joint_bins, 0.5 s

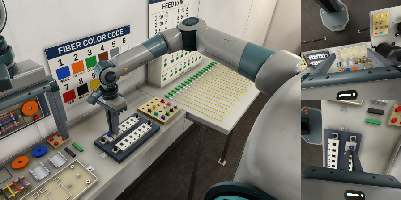R joints 96 21 -108 93 -85 74 -20, 624 -65 46, 0 0 -100, 100 2 0, 11. L joints 125 53 -98 122 119 -96 70, 453 260 317, 0 0 -100, 0 100 0, 128. Torso joints 751. Base. Camera 98 319 627, 54 -63 -56, -76 -65 0

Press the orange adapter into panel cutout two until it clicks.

128 128 128 127 128 128 127 67 128 128 128 128 128 128 128 255 128 128 128 128
